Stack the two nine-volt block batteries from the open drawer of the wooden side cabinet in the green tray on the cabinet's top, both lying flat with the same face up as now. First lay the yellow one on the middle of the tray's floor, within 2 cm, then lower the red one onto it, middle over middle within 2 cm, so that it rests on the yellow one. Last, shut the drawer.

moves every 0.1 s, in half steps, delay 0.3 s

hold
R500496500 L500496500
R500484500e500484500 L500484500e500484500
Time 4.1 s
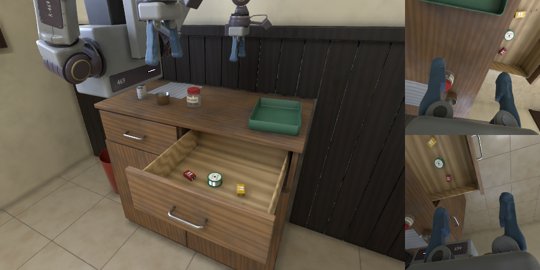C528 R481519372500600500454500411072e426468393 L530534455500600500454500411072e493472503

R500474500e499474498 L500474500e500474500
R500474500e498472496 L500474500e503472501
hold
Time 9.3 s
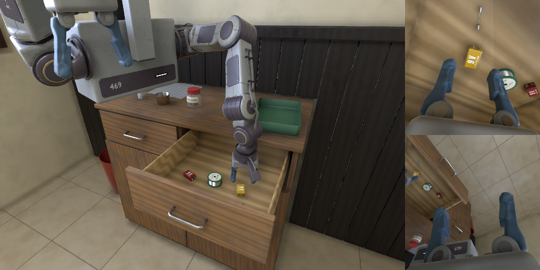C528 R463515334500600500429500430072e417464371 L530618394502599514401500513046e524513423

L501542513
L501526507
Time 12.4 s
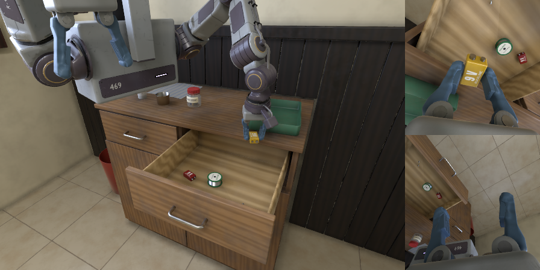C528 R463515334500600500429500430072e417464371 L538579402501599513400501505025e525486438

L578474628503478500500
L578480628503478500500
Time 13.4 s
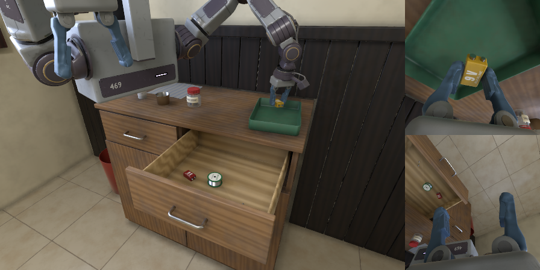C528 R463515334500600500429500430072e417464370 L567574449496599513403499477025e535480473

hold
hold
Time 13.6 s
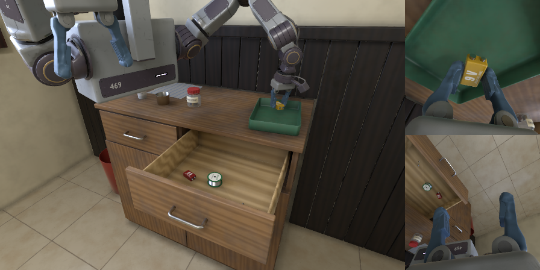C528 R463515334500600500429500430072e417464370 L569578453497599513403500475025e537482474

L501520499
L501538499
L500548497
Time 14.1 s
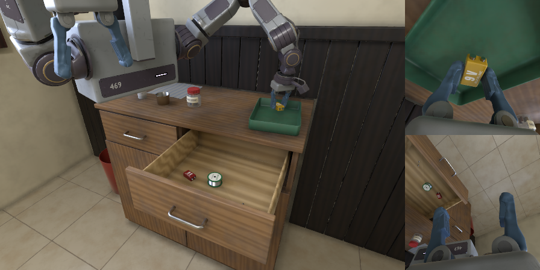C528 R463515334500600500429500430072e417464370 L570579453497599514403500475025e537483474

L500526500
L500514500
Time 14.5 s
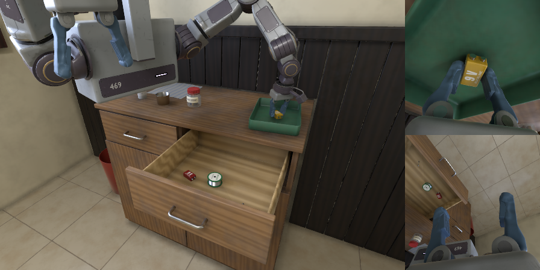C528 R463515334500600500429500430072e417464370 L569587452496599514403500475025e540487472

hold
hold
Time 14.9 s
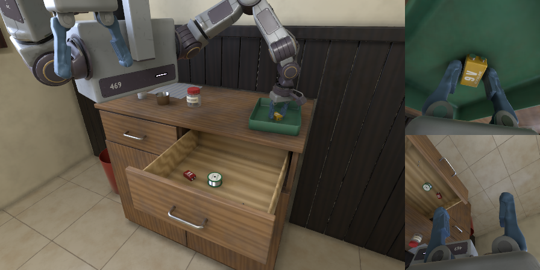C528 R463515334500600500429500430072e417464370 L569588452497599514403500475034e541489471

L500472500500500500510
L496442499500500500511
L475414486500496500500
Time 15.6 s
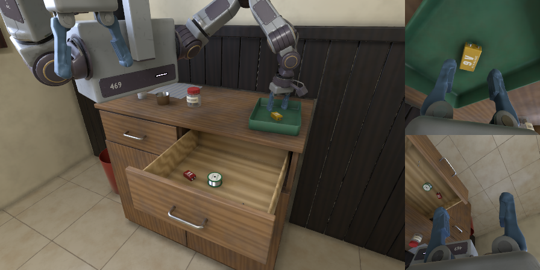C528 R463515334500600500429500430072e417464370 L567578451497599513403500474046e537483473

L368492414506470506500
L367498413506470506500
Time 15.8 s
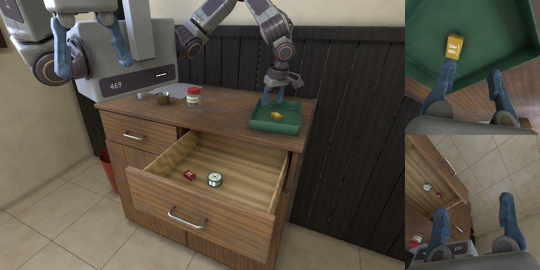C528 R463515334500600500429500430072e417464370 L559572446495599514405500469046e533478474

L367500413506472506500
L365504414507472507500
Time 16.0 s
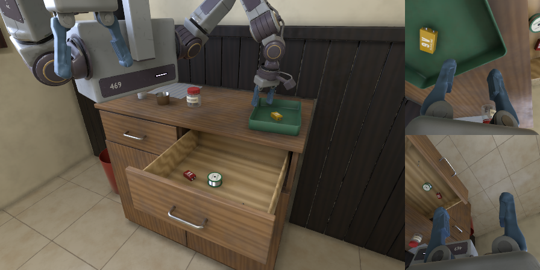C528 R463515334500600500429500430072e417464370 L548570439493599515408500460046e532477472

L365510417507472507500
L371530428506474506500
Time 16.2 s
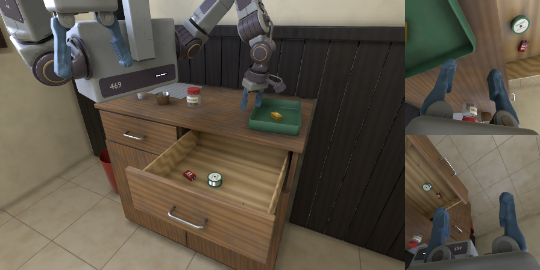C528 R463515334500600500429500430072e417464370 L539570433491598516411500454046e530476468

L377554440504476504500
L392580458503482506500
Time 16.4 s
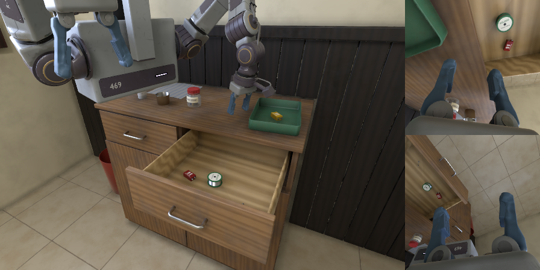C528 R463515334500600500429500430072e417464370 L525570424488598518416500445046e529476461

L408600476501486504500
L426614495e507586419
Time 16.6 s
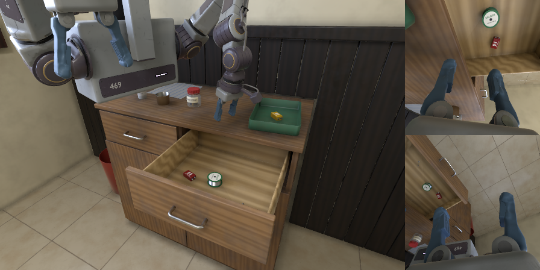C528 R463515334500600500429500430072e417464370 L514573417486597519421500439046e528478454

L441620506500494503500
L448622510
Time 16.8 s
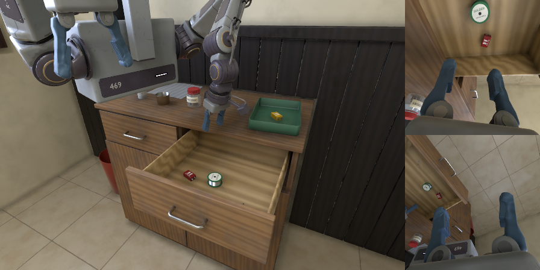C528 R463515334500600500429500430072e417464370 L504581414484597519424501435046e527482445

L453616513
L460598511
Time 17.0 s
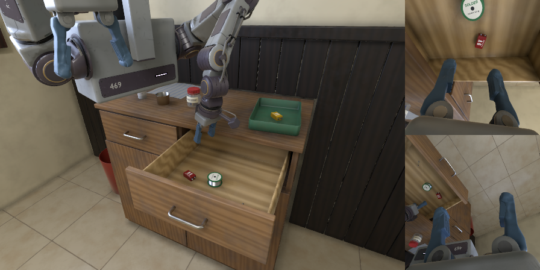C528 R463515334500600500429500430072e417463370 L499588413483597520426501433046e527489437

L470574510
L483544506
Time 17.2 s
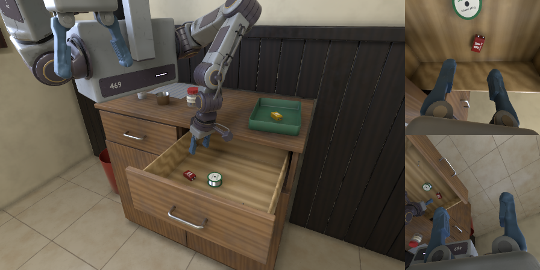C528 R463515334500600500429500430072e417463370 L494602414482596520427500432046e527498431

hold
hold
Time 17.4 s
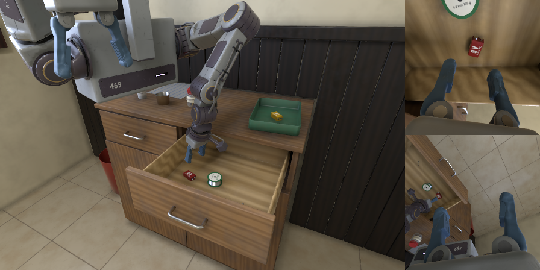C528 R463515334500600500429500430072e417463370 L490610415482596520427500432046e526505427

hold
L493530504499498499500
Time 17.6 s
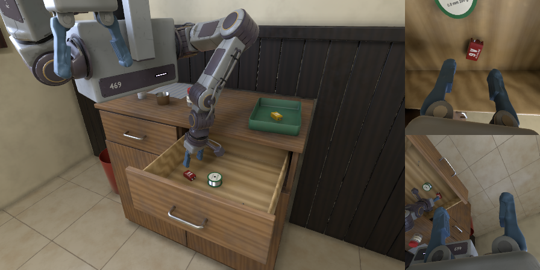C528 R463515334500600500429500430072e417463370 L489613416482596520427500432046e525510425

L486558509
L480578514
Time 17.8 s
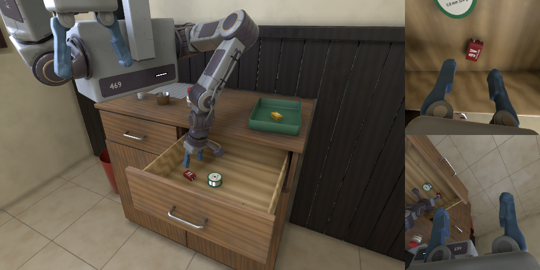C528 R463515334500600500429500430072e417463370 L489614416482596519427500432046e525510424

L483574514
L489562511
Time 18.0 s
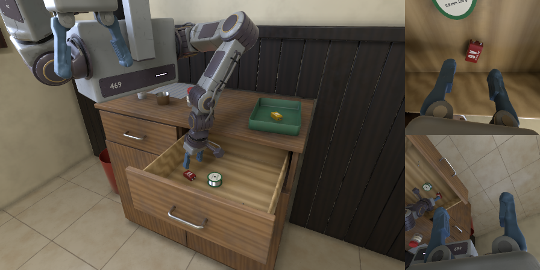C528 R463515334500600500429500430072e417463370 L489615416482597519427500432046e525511424

L492546509
L494526506
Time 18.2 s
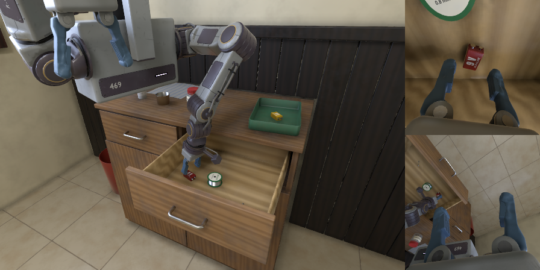C528 R463515334500600500429500430072e417463370 L487624417482597519427500431046e524517422

hold
hold
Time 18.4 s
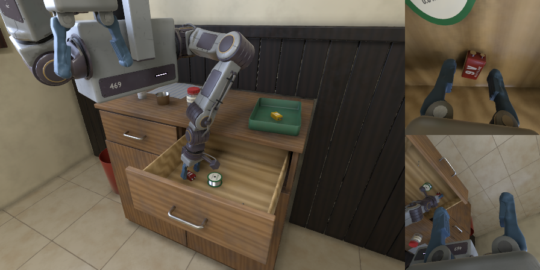C528 R463515334500600500429500430072e417463370 L486629419482597519427500432046e523523421

L500500500500498500460
L500500500500498500460
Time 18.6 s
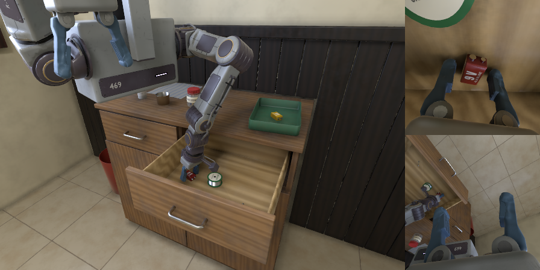C528 R463515334500600500429500430072e417463370 L485631419482597519427500432046e522526421

L500500500500500500460
L500500500500500500460
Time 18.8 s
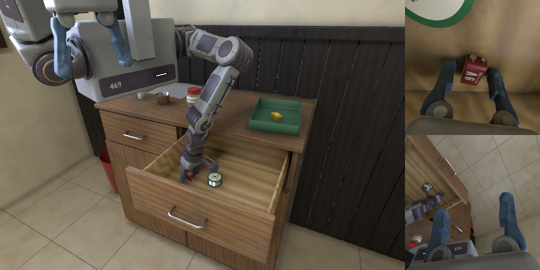C528 R463515334500600500429500430072e417463370 L485631419482597519427500431046e522526421

L500500500500500500463
hold
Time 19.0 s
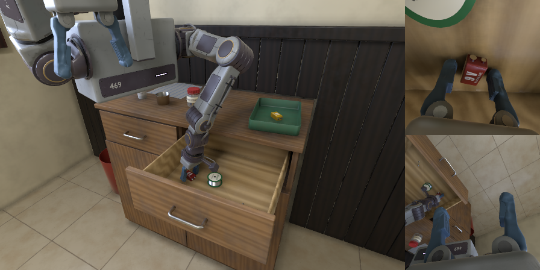C528 R463515334500600500429500430072e417463370 L485631419482597519428500431044e522526421

hold
hold
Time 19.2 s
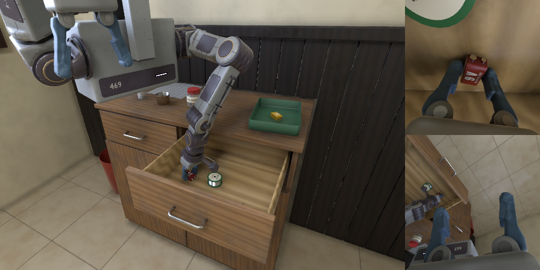C528 R463515334500600500429500430072e417463370 L485631419482597519428500431026e522526421

hold
hold
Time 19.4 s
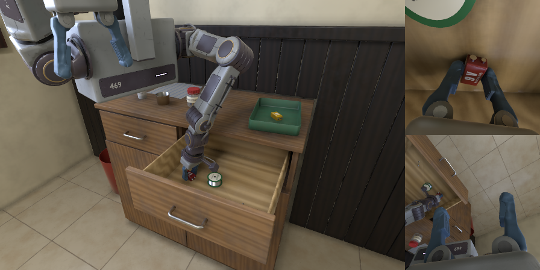C528 R463515334500600500429500430072e417463370 L485631419482597519428500431025e522526421

hold
hold
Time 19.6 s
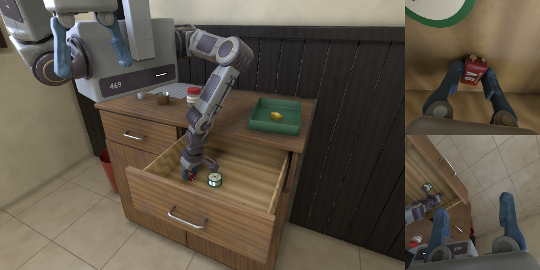C528 R463515334500600500429500430072e417463370 L485631419482597519428500431025e522526421

L506474494
L511446489
L520408483
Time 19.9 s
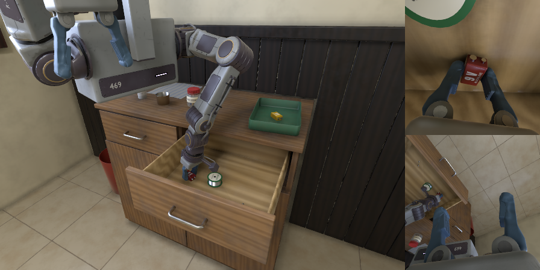C528 R463515334500600500429500430072e417463370 L485631419482597519428500431025e522526421

L527382479
L537366480e523384545
